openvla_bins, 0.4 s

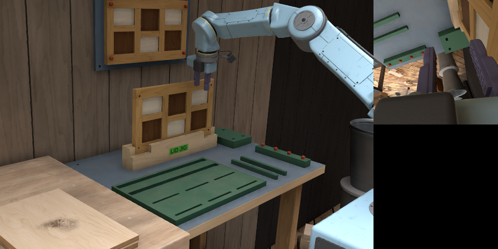R 62 -126 1433, -2 89 45, -63 -37 69, 38. Base. Camera 511, 5 -96 -28

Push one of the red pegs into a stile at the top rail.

183 163 160 139 169 96 134 128 128 128
